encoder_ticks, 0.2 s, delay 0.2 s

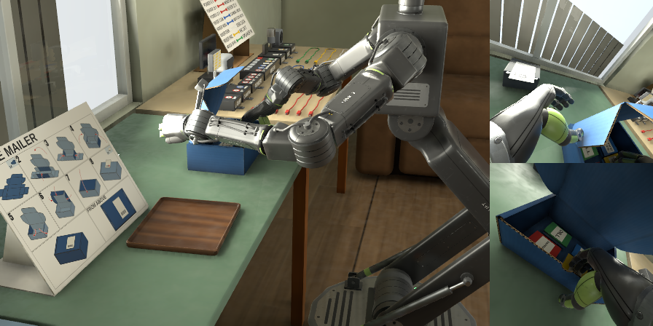R joints 47 21 -69 112 20 -96 72, 437 -24 35, -4 1 -100, 100 -1 -4, 60, tips 15 9 125, 21 85 125, 4 84 125, -13 85 122, -27 87 110. L joints 49 49 -53 81 117 -34 16, 588 164 146, -2 -90 -43, -100 2 0, 55, tips 15 -14 124, 21 -84 126, 4 -84 125, -13 -85 122, -27 -84 111. Torso joints 356. Base. Camera 54 1815 727, 20 -91 -37, -98 -22 -1
2587,2290,1265,3327,2271,951,2868,60,15,9,125,21,85,125,4,84,125,-13,85,122,-27,87,110,2602,2606,1448,2970,3378,1665,2234,55,15,-14,124,21,-84,126,4,-84,125,-13,-85,122,-27,-84,111,356,0,0,2048

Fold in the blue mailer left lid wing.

2581,2287,1263,3304,2288,961,2859,67,15,10,124,23,92,125,4,91,127,-13,85,122,-28,86,110,2622,2610,1389,3029,3338,1725,2302,65,16,-4,123,21,-84,126,4,-85,125,-13,-85,122,-28,-87,109,356,0,0,2048
